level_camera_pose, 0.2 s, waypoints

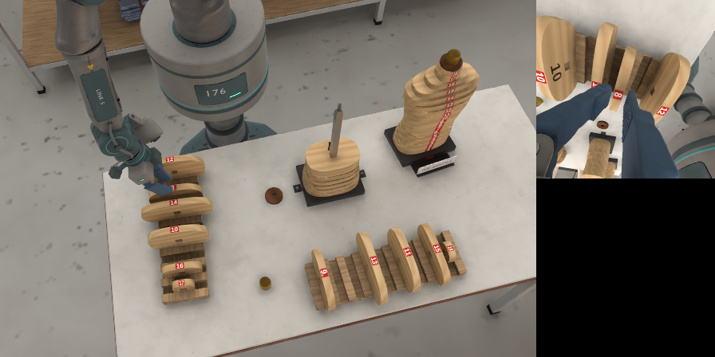R -326 1151 629, 26 96 5, -15 -1 99, 23. Base. Camera 1283, -4 88 48, 100 5 0
R419788407526596505485499599023 B500500500

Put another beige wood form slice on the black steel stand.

R419792407526596504485500599023
